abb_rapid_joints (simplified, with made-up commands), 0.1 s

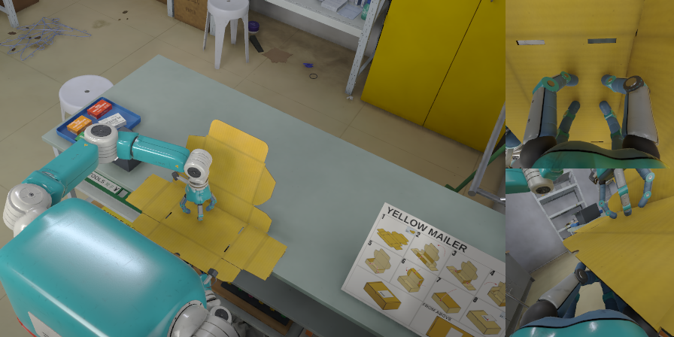R joints -2 28 -48 115 -54 11 -132, 303 0 785, 47 88 8, 34 -10 -94, 0, tips 0 21 110, 18 0 130, 0 25 131, -18 0 131. L joints 78 31 -71 89 -100 88 118, 465 71 815, 0 0 -100, 70 71 0, 49, tips 0 31 123, 31 0 123, 0 -31 123, -31 0 123. Torso joints 365. Base. Camera -316 -502 2072, 61 31 -73, 53 -84 9
T_ROB_R: MoveAbsJ [-2.4,27.9,-48.0,115.2,-53.8,11.0,-131.9], v10, fine, tool0;
T_ROB_R: g_MoveTo 0.0;
T_ROB_R: Set_thumb [0.0,20.6,109.8];
T_ROB_R: Set_index [18.0,0.0,130.4];
T_ROB_R: Set_middle [0.0,24.7,131.0];
T_ROB_R: Set_ring [-18.2,0.0,130.5];
T_ROB_L: MoveAbsJ [78.3,30.9,-71.2,89.4,-99.6,88.0,118.1], v10, fine, tool0;
T_ROB_L: g_MoveTo 48.9;
T_ROB_L: Set_thumb [0.0,31.2,123.0];
T_ROB_L: Set_index [30.7,0.0,123.2];
T_ROB_L: Set_middle [0.0,-31.1,123.3];
T_ROB_L: Set_ring [-31.0,0.0,123.1];
Set_torso [365.4];
Set_base [0.0,0.0,0.0];

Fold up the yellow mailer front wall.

T_ROB_R: MoveAbsJ [14.0,39.3,-62.4,121.5,-51.4,-4.5,-121.8], v800, fine, tool0;
T_ROB_R: Set_thumb [0.0,22.1,108.6];
T_ROB_R: Set_middle [0.0,21.3,130.4];
T_ROB_R: Set_ring [-17.9,0.0,130.5];
T_ROB_L: MoveAbsJ [77.0,30.8,-72.3,89.2,-101.2,86.4,117.7], v80, fine, tool0;
T_ROB_L: g_MoveTo 52.6;
T_ROB_L: Set_thumb [0.0,31.0,123.5];
T_ROB_L: Set_index [27.9,0.0,124.7];
T_ROB_L: Set_middle [0.0,-34.1,124.3];
T_ROB_L: Set_ring [-34.1,0.0,124.8];
